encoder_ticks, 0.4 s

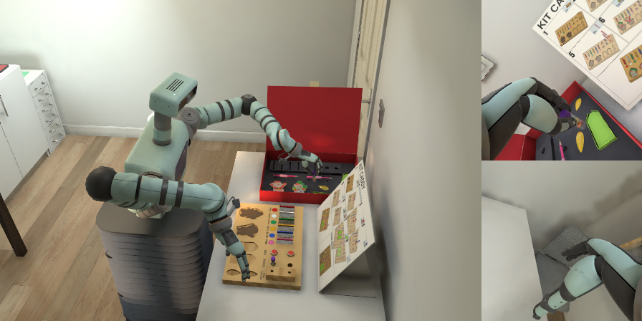R joints 34 142 -25 120 -100 70 -123, 400 -472 299, 0 0 -100, 64 -77 0, 81, tips 13 -10 103, 18 89 104, 3 90 105. L joints 78 62 -67 107 57 -74 93, 620 176 132, 26 -1 -96, -96 5 -26, 9, tips 13 -27 104, 18 -47 105, 4 -48 105. Torso joints 197. Base. Camera 562 -1288 1266, -13 80 -59, 99 14 -4
2439,3669,1763,3414,907,2849,646,81,13,-10,103,18,89,104,3,90,105,2935,2757,1291,3266,2697,1205,3102,9,13,-27,104,18,-47,105,4,-48,105,197,0,0,2048

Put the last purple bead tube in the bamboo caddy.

2441,3669,1762,3413,908,2849,645,81,13,-10,103,18,89,104,3,90,105,2968,2632,1276,3314,2704,1071,3204,0,13,-36,102,18,-42,103,4,-45,104,196,0,0,2048
